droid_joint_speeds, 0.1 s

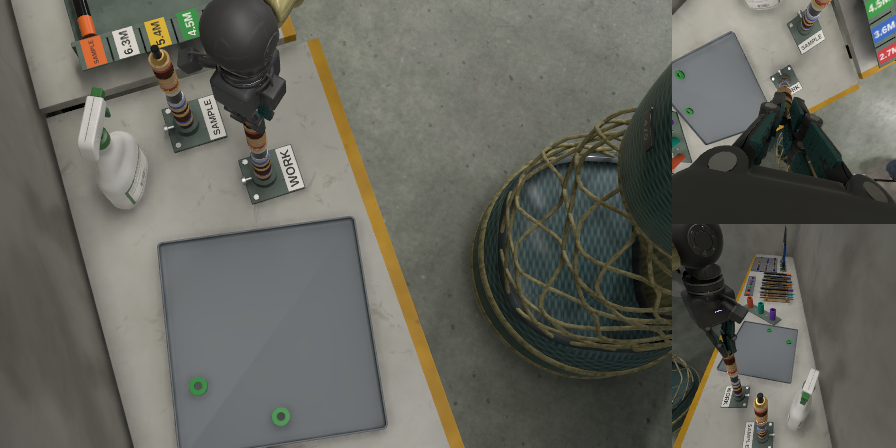R joints 101 23 92 91 100 96 93, 763 38 301, 1 1 -100, -43 -90 -2, 10. Torso joints 544. Camera 642 452 1371, -1 -24 -97, -100 -8 2

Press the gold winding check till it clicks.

[0.00, 0.00, 0.10, 0.00, -0.01, 0.10, 0.01, 0.91, 0.006]
